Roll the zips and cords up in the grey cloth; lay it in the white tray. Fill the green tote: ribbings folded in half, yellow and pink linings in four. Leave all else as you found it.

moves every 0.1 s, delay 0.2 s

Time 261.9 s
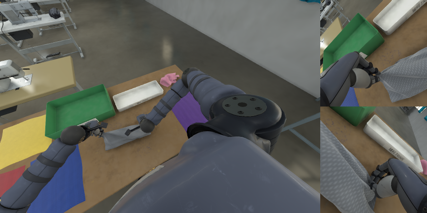C556 R470671327500600501457499590000t516544620i520557624m504558623r487557621l473559610e538584347 L415649305504599490538489408000t516460625i525449626m504453626r487453622l473451609e390600213 E460556

hold
R501503499t501506498r500499500l500498500
Ri500493498m500499500r500498500
hold
R501501499t501508497i500492498m500498500l500499500
R501500498i499491498
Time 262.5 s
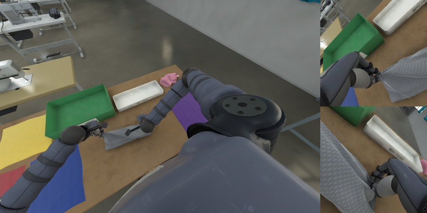C556 R471671328500600501457499590000t516544621i521557624m504556624r487554621l473556610e538584348 L415649305504599490538489408000t516460625i525449626m504453626r487453622l473451609e390600213 E460556

R501499499t501509496i499491497l500499500
Rt501510496m500498499r500499500l500498500
Ri499491496
hold
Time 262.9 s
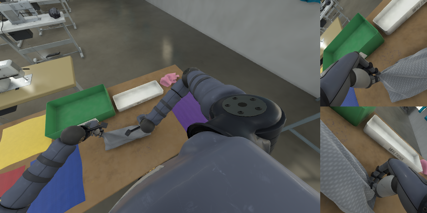C556 R471670327500600500457500590000t516544621i521556625m504555623r487553621l473555610e538584347 L415649305504599490538489408000t516460625i525449626m504453626r487453622l473451609e390600213 E460556

Rr500499500
R500499500
Ri500490497
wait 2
Rm500498500
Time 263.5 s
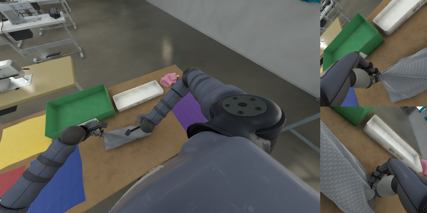C556 R471670327500600500457500590000t516545621i521556625m504555623r487552621l473554610e538584348 L415649305504599490538489408000t516460625i525449626m504453626r487453622l473451609e390600213 E460556

Rt501511496
R500499500
R500496500i499490496m500498499r500499500l500499500
R500493501499499500500t501511496i499489496m500497499
R499489501
R499486502499498499500r500499500
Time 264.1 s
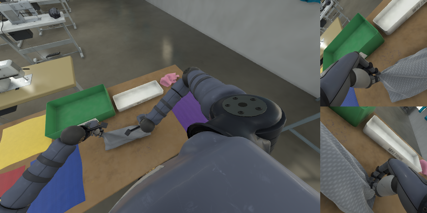C556 R471669327500600500456500590000t515545622i520556625m504554624r487551621l473553610e539583348 L415649305504599490538489408000t516460625i525449626m504453626r487453622l473451609e390600213 E460556

R498484502498498499500t502512495l500499500
R498482503498498499500i500488496m500497499r500499500e502485506
R498482503498499499500
R497482503498499499500
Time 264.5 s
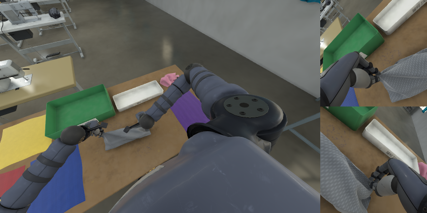C556 R470662328501600498454503589000t515545622i521556626m504554624r487550621l473552610e540578350 L415649305504599490538489408000t516460625i525449626m504453626r487453622l473451609e390600213 E460556

R497482504498498499500m501496499r500499500l500499500
R496482505498498499500
R496484505498499499500
R496487504499499499500i499488495
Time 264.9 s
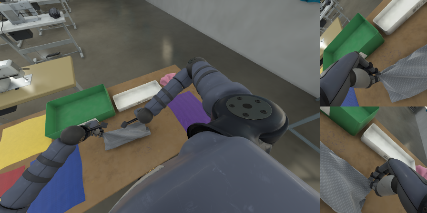C556 R469653330503600494452506587000t516545622i522555626m505553625r487549622l473552610e542573352 L415649305504599490538489408000t516460625i525449626m504453626r487453622l473451609e390600213 E460556

R497489504499499499500t501513495
R498491503e499491502
R498494502
R498496501
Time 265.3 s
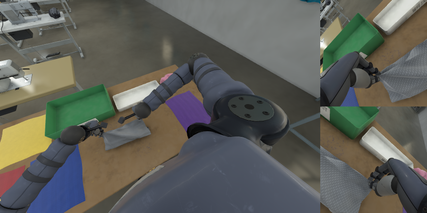C556 R468649331504600493451508587000t516545622i522555626m505553625r487549621l473551610e542569353 L415649305504599490538489408000t516460625i525449626m504453626r487453622l473451609e390600213 E460556

Rt501513494m500496498r500499500
Rl500499500
hold
hold
R499499499 L499500499
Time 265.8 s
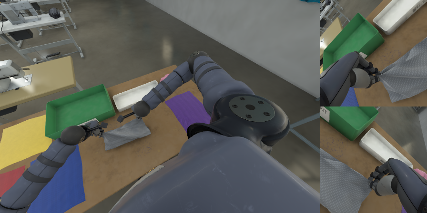C556 R467648332504600493451508587000t516545622i522555626m505553625r487548621l473551610e542568353 L415649305504599490538489408000t516460625i525449626m504453626r487453622l473451609e390600213 E460556

R496498498 L497500498
R493497498 L494500496501499500500
R491497497 L493500495
R489495496501500500500 L491499495502499501500
R488493495501500501500 L490498494e494494491
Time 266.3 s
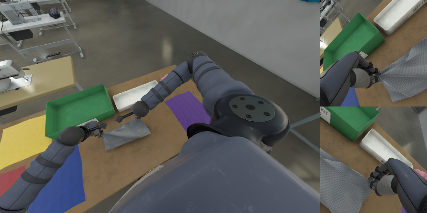C556 R465648331504600493451508587000t516545622i522555626m505553625r487548621l473550610e539568353 L414649304504599491539490408000t516460625i525449626m504453626r487453622l473451609e389600211 E460556

R488492495501500501500 L490498493502499501500
R489492495 L490497494502499501500
R489491495501500501500 L490497494502499501500
R489490495502500501500 L489497493502499501500
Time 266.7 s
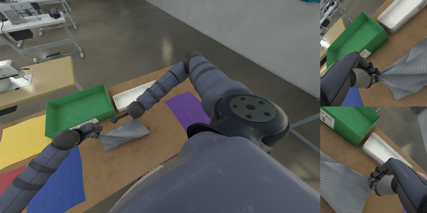C556 R460644329503600494451507587000t516545622i522555626m505553625r487548621l473550610e534568353 L409648301503600494540493409000t516460625i525449626m504453626r487453622l473451609e387597206 E460556

R490490495502500501500e488495500 L490496493501498501500
R491490494502500501500 L491495493501498501500
R492489494502500501500 L491494494
R492488494502500501500 L492493494501499500500
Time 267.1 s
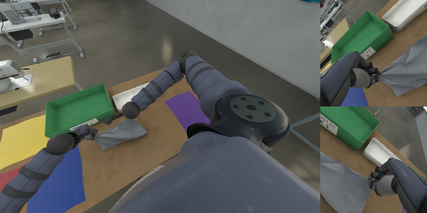C556 R456641327502600497451504587000t516545622i522555626m505553625r487548621l473550610e529567352 L405647299502600496542495409000t516460625i525449626m504453626r487453622l473451609e386596202 E460556

R493488495502500501500 L492492494502499501500
R493488495503500502500 L493492494
R494487496503500502500 L494491495501499501500
R494486496503500502500 L495489495502499501500
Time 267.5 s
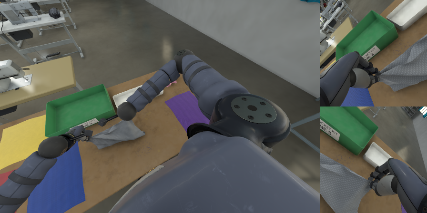C556 R453636325500600500451500587000t516545622i522555626m505553625r487548621l473550610e525566352 L402644297501600498543498410000t516460625i525449626m504453626r487453622l473451609e384594198 E460556

R495486497503500502500 L496489495502499501500
R496486497503500502500e493492500 L497489496502499501500
R497486497503500502500 L498488497503499501500
R498486496504500502500 L498488496503498501500
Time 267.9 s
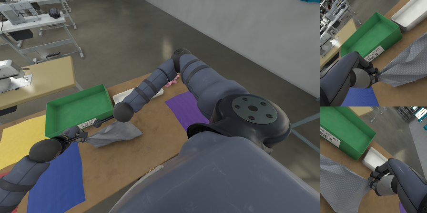C556 R450630323497600504451495587000t516545622i522555626m505553625r487548621l473550610e522564352 L400639295500600500544501410000t516460625i525449626m504453626r487453622l473451609e383592195 E460556

R498485496504500502500 L499488496503498501500
R498485496504500502500 L500488496503499502500
R498486497504500502500 L500488496503499502500
R499486497504500502500 L499488497503499502500
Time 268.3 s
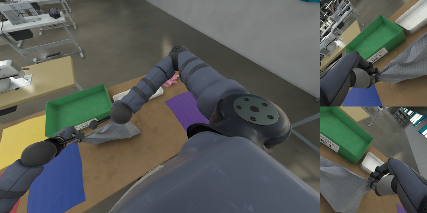C556 R449624322494599510451489587000t516545622i522555626m505553625r487548621l473550610e520562351 L399634293498600505546506412000t516460625i525449626m504453626r487453622l473451609e383590193 E460556

R499485496504500502500 L500487497503499502500
R499485496504500502500e492490499 L501488497504499502500
R500487496504500502500 L500489497503499502500
R501488497504500502500 L500490498503499501500
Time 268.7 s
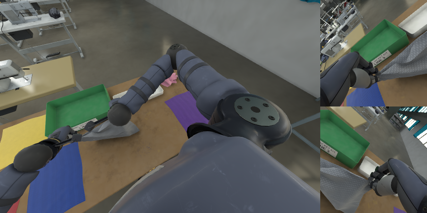C556 R448617321491598516452482586000t516545622i522555626m505553625r487548621l473550610e517559351 L399629292495599510547511413000t516460625i525449626m504453626r487453622l473451609e382589190 E460556

R501490498503500502500 L501491499503499501500
R501492498503500502500 L501493499502500501500
R501494499 L501495499501500501500
R500496499 L501497499
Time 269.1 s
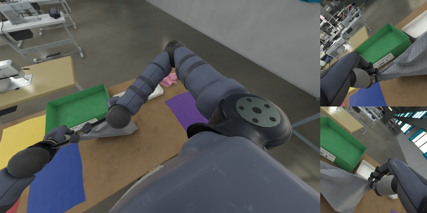C556 R448613320488597521452476585000t516545622i522555626m505553625r487548621l473550610e515557351 L399625292492599514548516414000t516460625i525449626m504453626r487453622l473451609e382588189 E460556

R500498500501500500500 L501498499
hold
hold
L500500500
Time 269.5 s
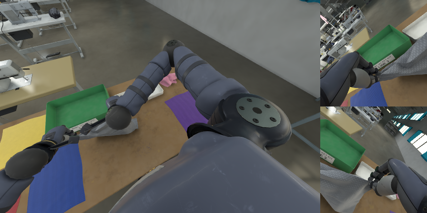C556 R448611320488597523453474584000t516545622i522555626m505553625r487548621l473550610e515557350 L399624291492599515548517414000t516460625i525449626m504453626r487453622l473451609e382588189 E460556

hold
hold
R500499500 Le498497500
R500495500e501495500 L500496500e498493500
R500488500e501488500 L500488500e499487499
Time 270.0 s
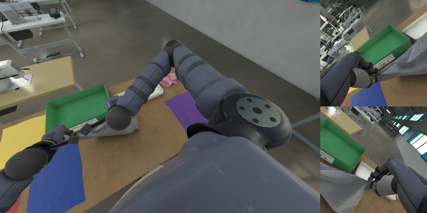C556 R448611320488597523453474584000t516545622i522555626m505553625r487548621l473550610e515557350 L399624291492599515548517414000t516460625i525449626m504453626r487453622l473451609e382588189 E460556

R501481500e500481500 L500480500e500481499
R501475499e501477500 L500475499e500477500
R501472499e501475500 L500472499e499476500
R500474500e500476500 L500474500e499477500
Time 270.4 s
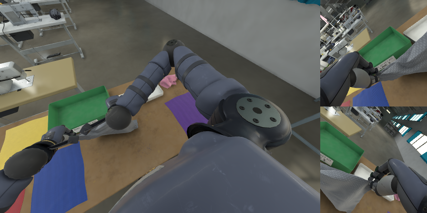C556 R448610320488597523453474584000t516545622i522555626m505553625r487548621l473550610e515556350 L399623291492599515548517414000t516460625i525449626m504453626r487453622l473451609e382587189 E460556

R500478500e500477500 L500477500e500478500
R500478500e500478500 L500478500e500478500
R500478500e500478500 L500479500e500478500
R500479500e500479500 L501480500e500479500
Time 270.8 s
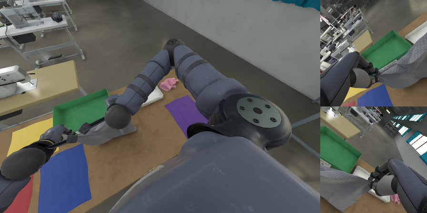C556 R448609320488597523453474584000t516545622i522555626m505553625r487548621l473550610e515556351 L399622291492599515548517414000t516460625i525449626m504453626r487453622l473451609e382587189 E460556

R500484500e500481500 L501483500e501480499
R500491499e500488500 L500490500e501486499
Re500495500 Le501495499
hold
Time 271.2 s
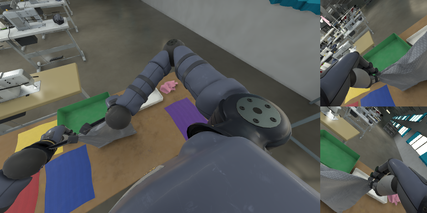C556 R448611320487597523453474584000t516545622i522555626m505553625r487548621l473550610e515557351 L399624291492599515548517414000t516460625i525449626m504453626r487453622l473451609e382587189 E460556

hold
hold
hold
hold
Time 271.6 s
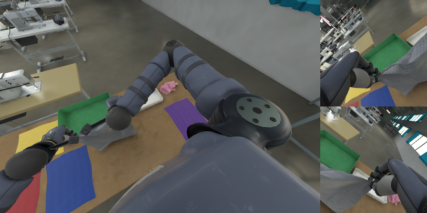C556 R448611320488597523452474584000t516545622i522555626m505553625r487548621l473550610e515557350 L399624291492599515548517414000t516460625i525449626m504453626r487453622l473451609e382588189 E460556

hold
L500500500
hold
hold
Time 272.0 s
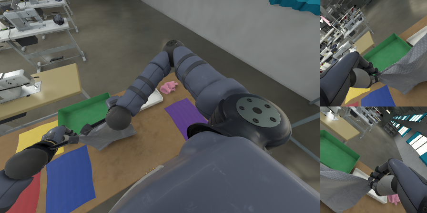C556 R448611320488597523453474584000t516545622i522555626m505553625r487548621l473550610e515557350 L399624291492599515548517414000t516460625i525449626m504453626r487453622l473451609e382588189 E460556

hold
hold
hold
hold
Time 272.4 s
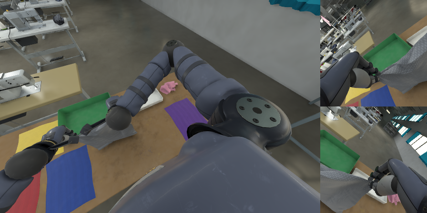C556 R448611320488597523453474584000t516545622i522555626m505553625r487548621l473550610e515557350 L399624291492599515548517414000t516460625i525449626m504453626r487453622l473451609e382588189 E460556

hold
hold
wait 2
B500500496
B500500483
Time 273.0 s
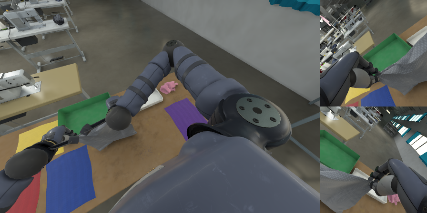C556 R448611320488597523453474584000t516545622i522555626m505553625r487548621l473550610e515557350 L399624291492599515548517414000t516460625i525449626m504453626r487453622l473451609e382588189 E460556

B500500465
R502500502 L502500502 B500500448
B500500438
R503500502 B500500434
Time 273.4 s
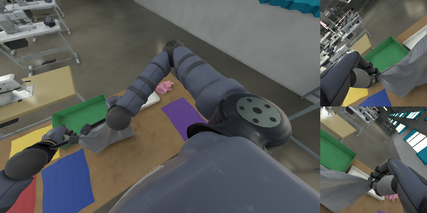C556 R449611320488597523453474584000t516545622i522555626m505553625r487548621l473550610e512557351 L399624292492599515548517414000t516460625i525449626m504453626r487453622l473451609e383588186 E460556

B500500437
L500499499 B500500446
L499499498501500500500 B500500459
B500500476
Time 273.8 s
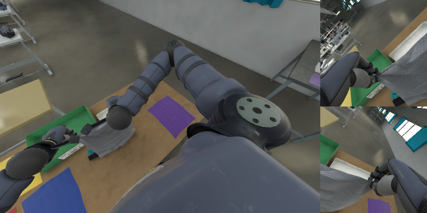C556 R449611320487597523453474584000t516545622i522555626m505553625r487548621l473550610e515557350 L399624291492599514548517414000t516460625i525449626m504453626r487453622l473451609e382588189 E460556

R498500499
R498500499 L499500498
hold
hold
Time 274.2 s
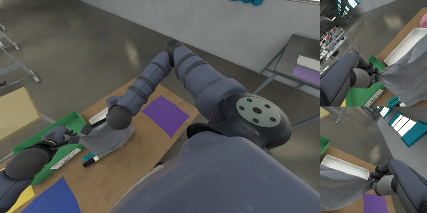C556 R448611320487597523453474584000t516545622i522555626m505553625r487548621l473550610e515557350 L399624291492598515548517414000t516460625i525449626m504453626r487453622l473451609e382588188 E460556

hold
hold
hold
hold
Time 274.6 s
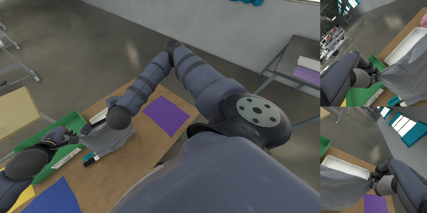C556 R448611320488597523453474584000t516545622i522555626m505553625r487548621l473550610e515557350 L399624291492598515548517414000t516460625i525449626m504453626r487453622l473451609e382588188 E460556

hold
hold
hold
hold
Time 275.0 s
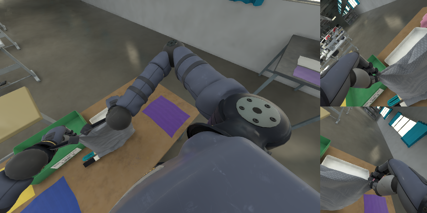C556 R448611320488597523453474584000t516545622i522555626m505553625r487548621l473550610e515557351 L399624291492598515548517414000t516460625i525449626m504453626r487453622l473451609e382588188 E460556

hold
hold
hold
hold
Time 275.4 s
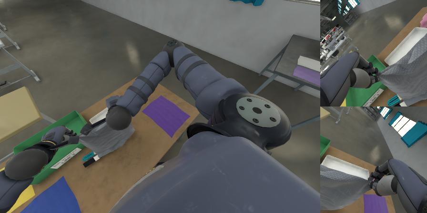C556 R448611320488597523453474584000t516545622i522555626m505553625r487548621l473550610e515557350 L399624291492598515548517414000t516460625i525449626m504453626r487453622l473451609e382588188 E460556

hold
hold
hold
R500494501 L500495500
R500488502500499500500 L500490501
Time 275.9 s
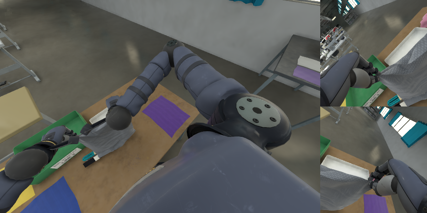C556 R448611320488597523453474584000t516545622i522555626m505553625r487548621l473550610e515557350 L399624291492598515548517414000t516460625i525449626m504453626r487453622l473451609e382588188 E460556

R501481505500498500500 L501484503500499500500
R502477509500497500500 L503481505500498500500
R503479519500495500500 L506480510500495500500
R504484529500493500500 L510481517500493500500
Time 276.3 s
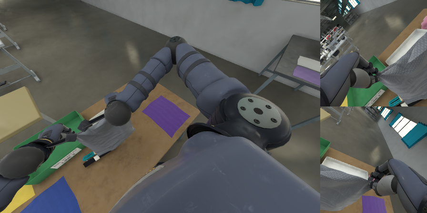C556 R449604322487597523450474583000t516545622i522555626m505553625r487548621l473550610e519553352 L399618292492598515550517415000t516460625i525449626m504453626r487453622l473451609e381587191 E460556

R506490535499492501500e548485508 L513487523500492501500
R506495537499491501500 L516493525499492501500
R506497537500491500500 L517496525499491500500
R505498536501492500500 L517498524500491500500
